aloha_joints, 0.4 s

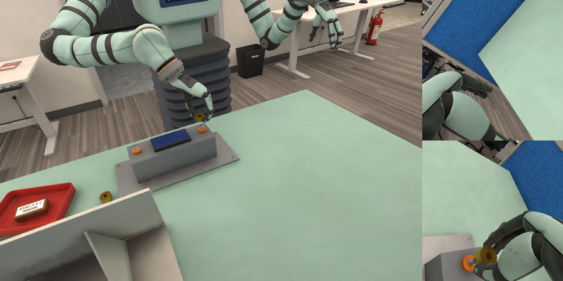R joints 44 47 -47 100 74 -69 32, 502 -140 978, 0 0 -100, 77 64 0, 21, tips 12 22 104, 18 56 105, 4 56 105. L joints 17 17 18 128 75 -140 54, 413 329 1054, 0 0 -100, -100 0 0, 81, tips 13 10 103, 18 -89 104, 3 -90 105. Torso joints 358. Base. Camera 1010 -301 1293, -75 27 -60, 40 91 -9
[0.299, 0.298, 0.320, 2.231, 1.305, -2.444, 0.942, 1.00, 0.013, 0.010, 0.103, 0.018, -0.089, 0.104, 0.003, -0.090, 0.105, 0.776, 0.824, -0.815, 1.751, 1.291, -1.196, 0.554, 0.26, 0.012, 0.022, 0.104, 0.018, 0.056, 0.105, 0.004, 0.056, 0.105, 0.358, 0.000, 0.000, 0.000]

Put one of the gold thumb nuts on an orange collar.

[0.299, 0.298, 0.320, 2.231, 1.305, -2.444, 0.942, 1.00, 0.013, 0.010, 0.103, 0.018, -0.089, 0.104, 0.003, -0.090, 0.105, 0.747, 0.803, -0.826, 1.737, 1.226, -1.160, 0.540, 0.08, 0.013, 0.029, 0.103, 0.017, 0.051, 0.104, 0.004, 0.054, 0.105, 0.358, 0.000, 0.000, 0.000]
